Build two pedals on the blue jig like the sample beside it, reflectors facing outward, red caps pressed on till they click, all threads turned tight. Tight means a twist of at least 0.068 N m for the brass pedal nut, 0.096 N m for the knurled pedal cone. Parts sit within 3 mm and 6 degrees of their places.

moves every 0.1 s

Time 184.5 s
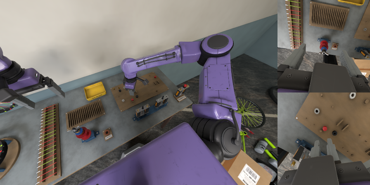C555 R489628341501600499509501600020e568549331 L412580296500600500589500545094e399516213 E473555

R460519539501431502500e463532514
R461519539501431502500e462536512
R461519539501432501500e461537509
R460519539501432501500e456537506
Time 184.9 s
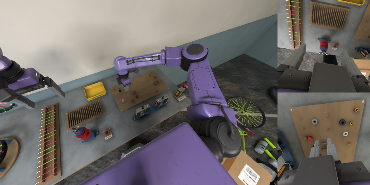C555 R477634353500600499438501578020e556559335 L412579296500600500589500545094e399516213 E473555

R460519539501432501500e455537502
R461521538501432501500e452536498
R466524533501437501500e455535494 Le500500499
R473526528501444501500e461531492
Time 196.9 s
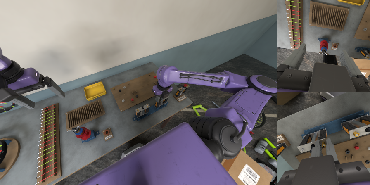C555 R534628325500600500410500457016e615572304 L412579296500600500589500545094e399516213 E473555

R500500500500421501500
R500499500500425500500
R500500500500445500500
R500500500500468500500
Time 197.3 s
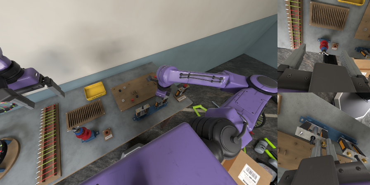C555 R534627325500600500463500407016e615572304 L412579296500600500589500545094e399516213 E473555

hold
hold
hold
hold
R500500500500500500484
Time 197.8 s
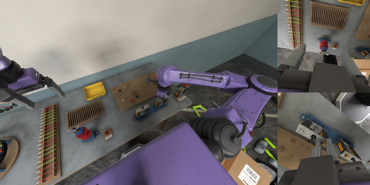C555 R534627325500600500470500405016e615572304 L412579296500600500589500545094e399516213 E473555

hold
hold
hold
R500500500500504500500
R500500500500524500500
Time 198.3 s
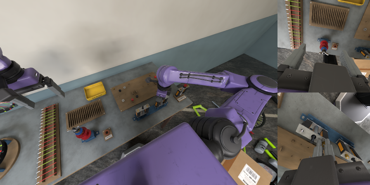C555 R534627325500600500469500405009e615572304 L412579296500600500589500545094e399516213 E473555

R500500500500548500500
R500500500500566500500
R500500500500575500500
R500500499500578499500
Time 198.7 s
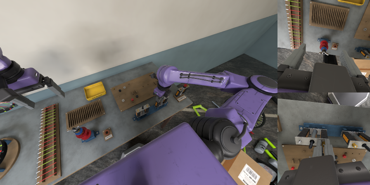C555 R534627326499600500421499439009e615572303 L412579296500600500589500545094e399516213 E473555

R500500499500579499500
R500500499500579499500
R500500499500579499500
R500500500500580500500
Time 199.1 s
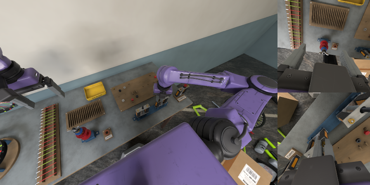C555 R534628325500600500402500521009e615572303 L412579296500600500589500545094e399516213 E473555

R500500500499580500500
R500500500499580500500
R500500499499579500500
R500500499500579499500
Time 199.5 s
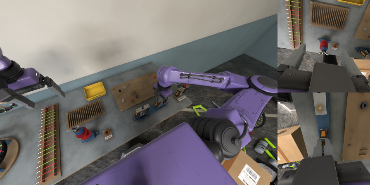C555 R534628326499600500454500589009e615572303 L412579296500600500589500545094e399516213 E473555

R500500499500580499500
R500500500499580499500
R500500500499580500500
R500500500499579500500
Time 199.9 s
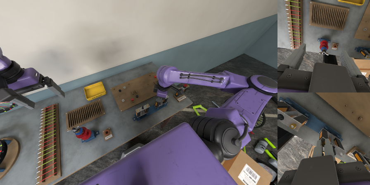C555 R534628325500600500538500592009e615572303 L412579296500600500589500545094e399516213 E473555

R500500500500579500500
R500500500500580500500
R500500500500580500500
R500500500500580500500
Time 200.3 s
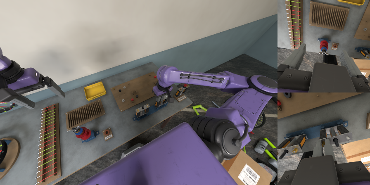C555 R534628326500600500595500530009e615572303 L412579296500600500589500545094e399516213 E473555

R500500500499579500500
R500500500499579500500
R500500500499576500500
R500500500500556500500
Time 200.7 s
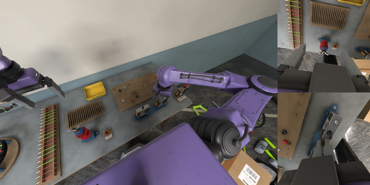C555 R534628326499600500585500447009e615572303 L412579296500600500589500545094e399516213 E473555

hold
hold
hold
hold
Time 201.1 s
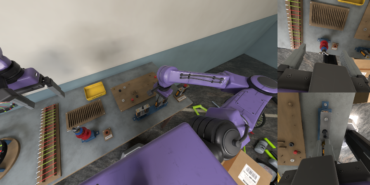C555 R534628326499600500567501426009e615572303 L412579296500600500589500545094e399516213 E473555

hold
R500500499500500500510
R500500499500500500507
R500500500500496500500
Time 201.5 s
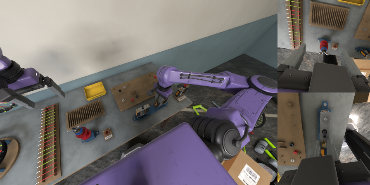C555 R534628325499600500567501426017e615572303 L412579296500600500589500545094e399516213 E473555

R500500500500476500500
R500500500500453500500
R500500500500434500500
R500500500500426500500
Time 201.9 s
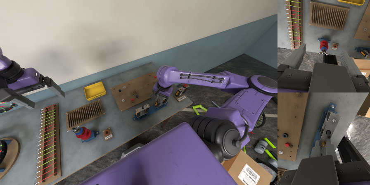C555 R534628325499600500590501457016e615572303 L412579296500600500589500545094e399516213 E473555

R500500500500422500500
R500500500500421500500
R500500500500421500500
R500499500500421500500
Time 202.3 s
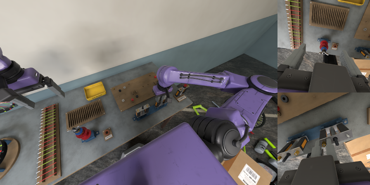C555 R534628325500600500595500530016e615571303 L412579296500600500589500545094e399516213 E473555

R500499500500421500500
R500500500500420501500
R500500500500420501500
R500500500500421501500
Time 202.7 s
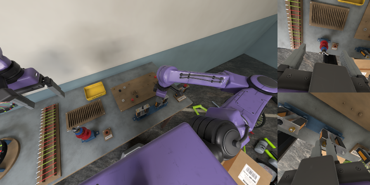C555 R534628325500600499528501596016e615571303 L412579296500600500589500545094e399516213 E473555

R500500500501421500500
R500500500501421500500
R500500500501420500500
R500500500500420500500
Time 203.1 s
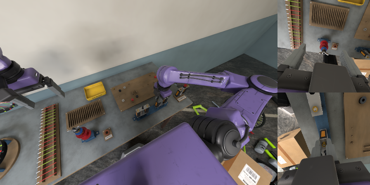C555 R534628326500600500445500583016e615571304 L412579296500600500589500545094e399516213 E473555

R500500500500421501500
R500500500500421501500
R500500500500421501500
R500500499500421500500
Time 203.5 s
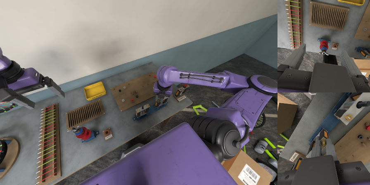C555 R534628326499600500401499511016e615572303 L412579296500600500589500545094e399516213 E473555

R500500499500421500500
R500500500500420500500
R500500500500420501500
R500500500500424501500
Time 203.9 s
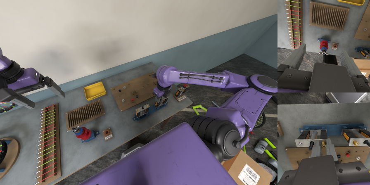C555 R534628325500600499428500431016e615571304 L412579296500600500589500545094e399516213 E473555

R500499500500445501500
hold
R500500500500487500500
R500500500
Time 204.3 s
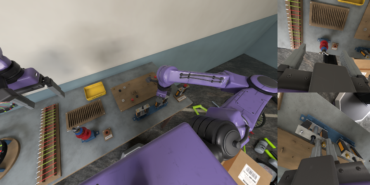C555 R534628325500600499467499405016e615571304 L412579296500600500589500545094e399516213 E473555

hold
hold
R500500500500500500484
hold
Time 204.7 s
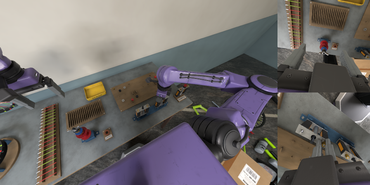C555 R534628325500600499469499405009e615571304 L412579296500600500589500545094e399516213 E473555

hold
hold
R500500500500504500500
R500500500500524500500
R500500500500548500500
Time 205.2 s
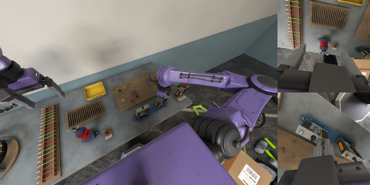C555 R534628325500600499466499406009e615571304 L412579296500600500589500545094e399516213 E473555

R500500500500566500500
R500500500500575499500
R500500500500578499500
R500500500500579499500
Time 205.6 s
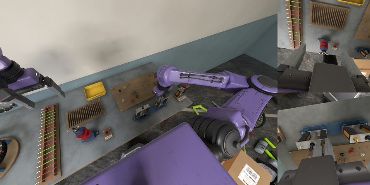C555 R534628326499600499409499459009e615571303 L412579296500600500589500545094e399516213 E473555

R500500500500579499500
R500500499500579499500
R500500499500579499500
R500500500500579499500
